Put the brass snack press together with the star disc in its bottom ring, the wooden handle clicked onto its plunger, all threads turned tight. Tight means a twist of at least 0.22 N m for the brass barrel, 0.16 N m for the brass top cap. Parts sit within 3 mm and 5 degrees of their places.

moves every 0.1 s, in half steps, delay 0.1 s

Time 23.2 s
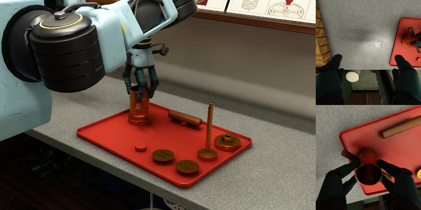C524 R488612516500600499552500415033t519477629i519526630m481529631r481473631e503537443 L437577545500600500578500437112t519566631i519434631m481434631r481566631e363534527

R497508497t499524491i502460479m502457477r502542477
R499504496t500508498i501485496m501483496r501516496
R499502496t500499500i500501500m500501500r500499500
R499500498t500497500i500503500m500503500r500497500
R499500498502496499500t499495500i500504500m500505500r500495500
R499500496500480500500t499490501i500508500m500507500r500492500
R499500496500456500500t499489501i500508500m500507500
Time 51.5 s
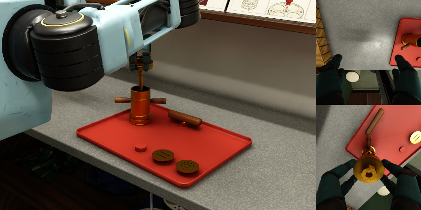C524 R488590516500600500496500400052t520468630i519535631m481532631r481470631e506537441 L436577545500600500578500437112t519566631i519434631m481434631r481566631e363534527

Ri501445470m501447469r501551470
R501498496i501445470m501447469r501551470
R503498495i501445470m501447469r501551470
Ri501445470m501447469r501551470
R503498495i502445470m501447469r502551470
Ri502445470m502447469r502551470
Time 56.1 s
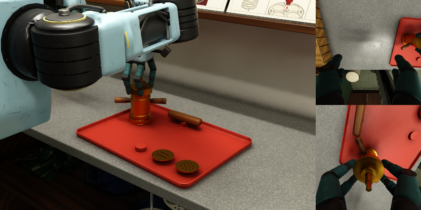C524 R488608516501600500452500413052t520467630i519535631m481532631r481469631e506545442 L436577545500600500578500437112t519566631i519434631m481434631r481566631e363534528

R498508494501652502500i503446469m503448469r503552470
R498508494501654502500i503446469m503448469r503552470
R498508494499654503500i503446469m503448469r503552470
R496508495499654503500i503446469m503448469r503552470e495496504
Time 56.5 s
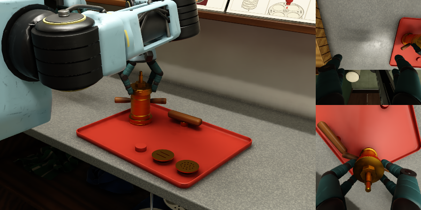C524 R488608516500600500402500479052t520467630i519535631m481532631r481469631e506544442 L437577545500600500578500437112t519566631i519434631m481434631r481566631e363534528

R496508495501652502500i503446469m503448469r503552470
R496508495500652500500i503446469m503448469r503552470
R496508495501652502500i503446469m503448469r503552470
R497508497501654502500i503446469m503448469r503552470e498496501
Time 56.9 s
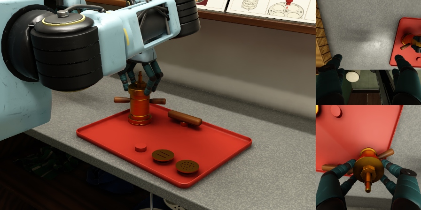C524 R488608516500600500420500560052t520467630i519535631m481532631r481469631e506543442 L436577545500600500578500437112t519566631i519434631m481434631r481566631e363534527

R495508497501654502500i503446469m503448469r503552470e497496503
R495508497500654500500i503446469m503448469r503552470e495494504
R496508499500652500500i503446469m503448469r503552470e496498501
R496508499502652499500i503446469m503448469r503552470e498496501
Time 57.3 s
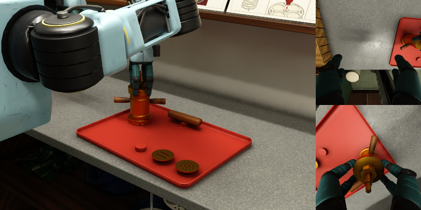C524 R488608516500600500495500600052t520467630i519535631m481532631r481469631e506542442 L437577545500600500578500437112t519566631i519434631m481434631r481566631e363534527

R496508499502652499500i503446469m503448469r503552470e496492501
R496508501502654499500t498535488i503446469m503448469r503552470e493490504
R496508501502654499500i503446469m503448469r503552470e493490504
R498508501500654500500i503446469m503448469r503552470e493494504
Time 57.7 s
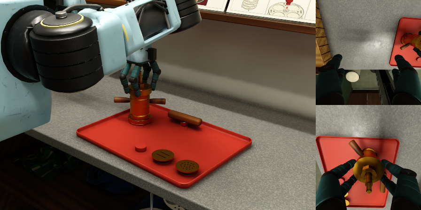C524 R488608515500600500572500569052t520467630i519535631m481532631r481469631e505540442 L437577544500600500578500437112t519566631i519434631m481434631r481566631e363534527

R499508503502652499500i503446469m503448469r503552470e493494504
R501508502500652500500i503446469m503448469r503552470e491494505
R501508502500654500500i503446469m503448469r503552470e491494505
R501508502500648500500i503446469m503448469r503552470e491494505
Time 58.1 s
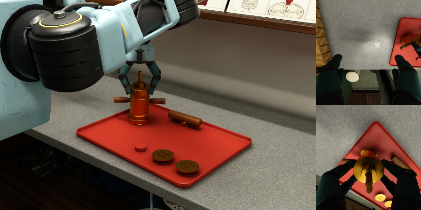C524 R487608516500600500600500491052t519467630i519535631m481532631r481469631e505538443 L436577545500600500578500437112t519566631i519434631m481434631r481566631e363534528

R503508501499638498500i503446469m503448469r503552470e490494503
R502508499499610498500i503446469m503448469r504552470e490492503
R504508499499568498500i503446469m503448469r504552470
R504508499500534500500i503446469m503448469r504552470
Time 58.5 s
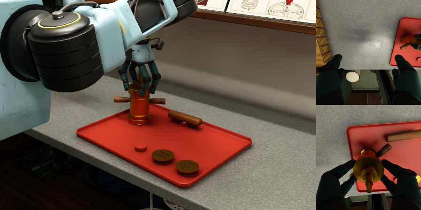C524 R487608516500600500564500423052t519467630i519535631m481532631r481469631e503536443 L436577545500600500578500437112t519566631i519434631m481434631r481566631e363534528

R504508499500512500500i503446469m503448469r504552470
Ri504446469m503448469r504552470
Ri504446469m504448469r504552470
Rt499529492i502454479m502455478r502544479
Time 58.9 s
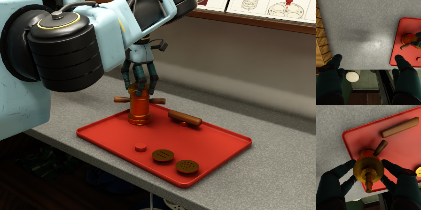C524 R487609516501600500553500415052t519467630i519535631m481532631r481469631e503535443 L436577545500600500578500437112t519566631i519434631m481434631r481566631e363534528

R503504497t499511498i502480495m502481495r502519495
R501502496t500499500i500501500m500501500r500499500
R501500496t500497500i500503500m500503500r500497500
R501500496500496500500t500496500i500504500m500504500r500496500
R501500496500480500500t499493500i500507500m500508500r500491500
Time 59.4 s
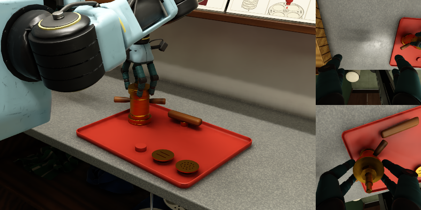C524 R487609516501600500553500415058t520464630i519538631m481535631r481466631e503535443 L437577545500600500578500437112t519566631i519434631m481434631r481566631e363534528

R499498496500456500500t499493501m500509500r500490500
R499498496500418500500t499496501i500502500m500506500r500493500
R499498498500382500500t500500501m500502500r500498500e503514501
R499498498500360500500
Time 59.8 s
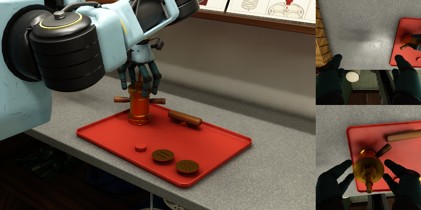C524 R487608516500600500575500434070t519457631i519543631m481543631r481457631e504536443 L436577545500600500578500437112t519566631i519434631m481434631r481566631e363534528

R499498498500350500500t500501500
R501498496500346500500e504512499
R501498496500344500500
R501500496500344500500
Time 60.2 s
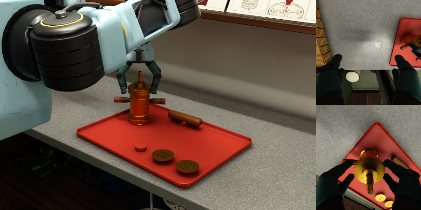C524 R487608516500600500599500513067t519458631i519542631m481542631r481458631e505538442 L436577545500600500578500437112t519566631i519434631m481434631r481566631e363534527

R501500496500344500500
R501500497500344500500e500510500
R501500497500344500500
R499498498500344500500
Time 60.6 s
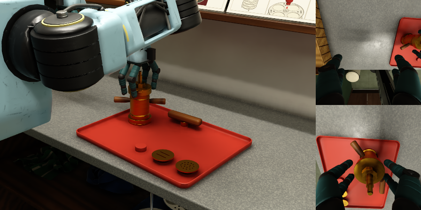C524 R487609516500600500553500585067t519458631i519542631m481542631r481458631e506540442 L436577545500600500578500437112t519566631i519434631m481434631r481566631e363534527

R499498498500344500500
R499498498500344500500e498510501
R501500496500344500500
R499500496500344500500
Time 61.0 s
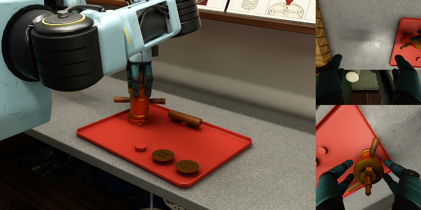C524 R487608516500600500468500595067t519458631i519542631m481542631r481458631e506542442 L436577545500600500578500437112t519566631i519434631m481434631r481566631e363534527

R499500496500344500500e499512503
R501498497500344500500
R501498497500344500500e497508503
R501500497500346500500
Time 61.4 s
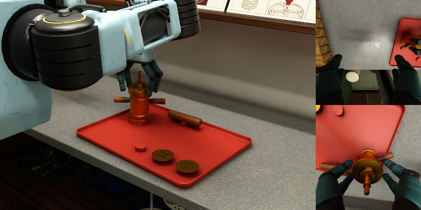C524 R487608516500600499406500535067t519458631i519542631m481542631r481458631e506544442 L436577545500600500578500437112t519566631i519434631m481434631r481566631e363534528

R499500496500346500500e496502501
R499498496500356500500
R499498496500370500500
R499498496500410500500
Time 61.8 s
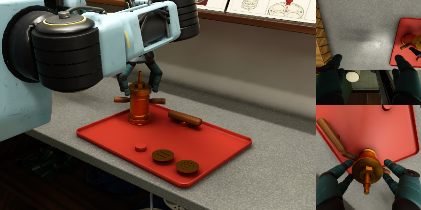C524 R487608516500600499412499453067t519458631i519542631m481542631r481458631e506544442 L436577545500600500578500437112t519566631i519434631m481434631r481566631e363534527

R499500498502450499500
hold
R501498497
hold
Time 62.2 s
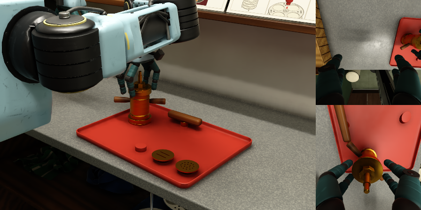C524 R487609516500600500430500429067t519458631i519542631m481542631r481458631e506545442 L436577545500600500578500437112t519566631i519434631m481434631r481566631e363535527

hold
R501500496500500500500t500511500i500488500m500489500r500511500
Rt500512500i500487500m500487500r500512500
R499502496t500512500i500488500m500487500r500512500
R499500496500502500500t500506499i500491499m500492499r500509499
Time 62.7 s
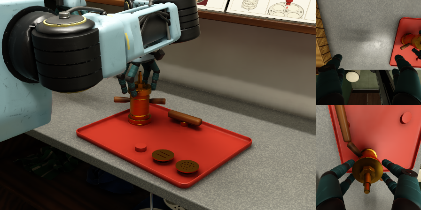C524 R487608516500600500430500428055t519464631i519535631m481536631r481463631e507545442 L436577545500600500578500437112t519566631i519434631m481434631r481566631e363535527

R499502496500520500500t500521495i500468491m500470492r500532491
R499506496500544500500t500535487i500450476m500452477r500550476
R499508496500580500500t500539484i500445469m500447471r500555470e495498504
R499510496500612500500
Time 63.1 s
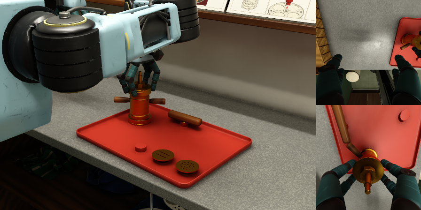C524 R487609516500600500424500435051t519466631i519534631m481533631r481466631e506545442 L436577545500600500578500437112t519566631i519434631m481434631r481566631e363535527

R499512496500632500500
R498514494500642500500
R498516494500644500500t498537485e497502503
R498518494501646502500e499500503
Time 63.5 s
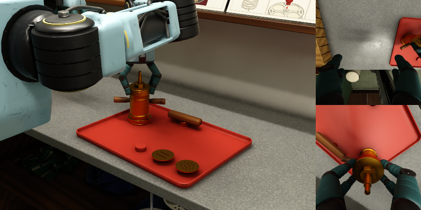C524 R487609516500600500400500496050t520467630i519534631m481532631r481467631e506545442 L436577545500600500578500437112t519566631i519434631m481434631r481566631e363534527

R498520494501646502500e499500503
R496522495501646502500e499504503
R496524495498646501500e496506501
R496522495498646501500e495502504
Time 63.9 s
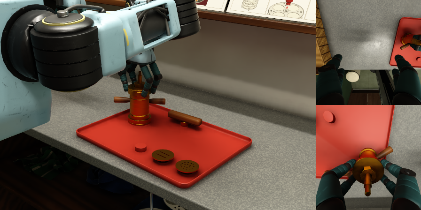C524 R487609516500600501429499571050t520467630i519534631m481532631r481467631e506543442 L436577545500600500578500437112t519566631i519434631m481434631r481566631e363534528

R496522495499646503500
R494522496499646503500
R494522496499646503500
R494522496498646501500e495502504
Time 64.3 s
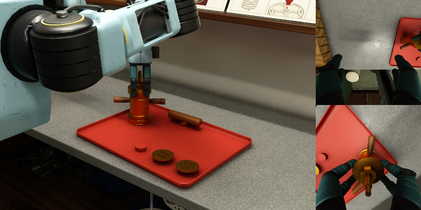C524 R488609516500600501504499600050t520467630i519534631m481532631r481467630e506542442 L436577545500600500578500437112t519566631i519434631m481434631r481566631e363534528

R495522497500644500500e495498504
R495522497500642500500e495498504
R495522497498634501500e493500504
R496522499499624503500e493500504
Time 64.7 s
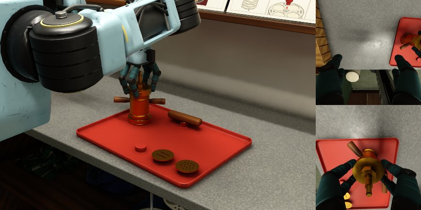C524 R487609516500600501576499566050t520467630i519534631m481532631r481467630e506541442 L436577544500600500578500437112t519566631i519434631m481434631r481566631e363534528

R496522499499612503500
R496522499501604502500
R499522498498594501500
R501520497498582501500
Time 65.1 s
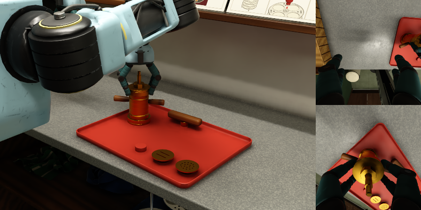C524 R487609516500600501600500506051t520467630i519534631m481532631r481467630e505540443 L436577544500600500578500437112t519566631i519434631m481434631r481566631e363534528

R503520495498556501500
hold
hold
hold
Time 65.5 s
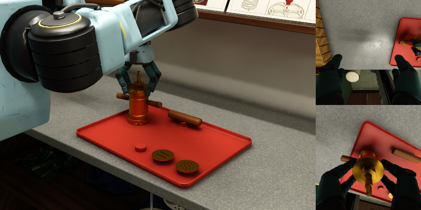C524 R487609516501600501596499471051t520467630i519534631m481532631r481467630e504539443 L436577545500600500578500437112t519566631i519434631m481434631r481566631e363534528

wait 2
R501510496500502500500t499520495i500468490m500470490r500530490
R501502496500500500500t500501500i500501500m500501500r500501500
R501500496t500498500i500502500m500502500r500498500
R501496496t500496500i500504500m500504500r500496500
